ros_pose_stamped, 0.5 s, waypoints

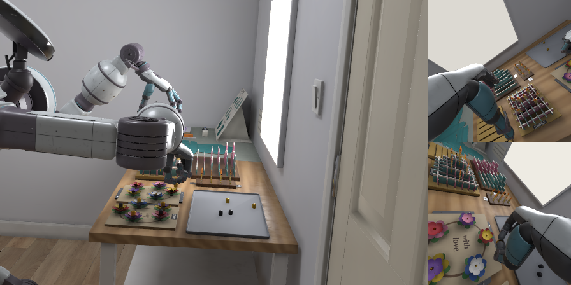R 617 239 58, 1 0 -100, 65 76 1, 0, tips 24 42 134, 27 69 136, 9 55 79. L 501 623 242, 0 0 -100, -100 0 0, 119, tips 21 14 152, 30 -130 154, 6 -130 154. Camera 742 -1548 538, -1 98 -18, 100 2 7
right_pose: {position: {x: 0.6166, y: 0.2392, z: 0.0580}, orientation: {x: 0.346, y: 0.938, z: 0.002, w: 0.003}}
right_gripper: {position: 0.0000}
right_thumb: {thumb_x: 0.0242, thumb_y: 0.0424, thumb_z: 0.1335}
right_index: {index_x: 0.0272, index_y: 0.0689, index_z: 0.1361}
right_middle: {middle_x: 0.0086, middle_y: 0.0551, middle_z: 0.0794}
left_pose: {position: {x: 0.5007, y: 0.6227, z: 0.2416}, orientation: {x: 0.707, y: -0.707, z: 0.000, w: 0.001}}
left_gripper: {position: 0.1190}
left_thumb: {thumb_x: 0.0214, thumb_y: 0.0135, thumb_z: 0.1519}
left_index: {index_x: 0.0299, index_y: -0.1296, index_z: 0.1536}
left_middle: {middle_x: 0.0058, middle_y: -0.1301, middle_z: 0.1545}

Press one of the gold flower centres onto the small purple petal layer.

right_pose: {position: {x: 0.5058, y: 0.2321, z: 0.0564}, orientation: {x: 0.292, y: 0.956, z: -0.002, w: -0.002}}
right_thumb: {thumb_x: 0.0251, thumb_y: 0.0484, thumb_z: 0.1311}
right_index: {index_x: 0.0284, index_y: 0.0632, index_z: 0.1335}
right_middle: {middle_x: 0.0086, middle_y: 0.0551, middle_z: 0.0793}
left_pose: {position: {x: 0.5010, y: 0.6227, z: 0.2420}, orientation: {x: 0.707, y: -0.707, z: 0.000, w: 0.000}}
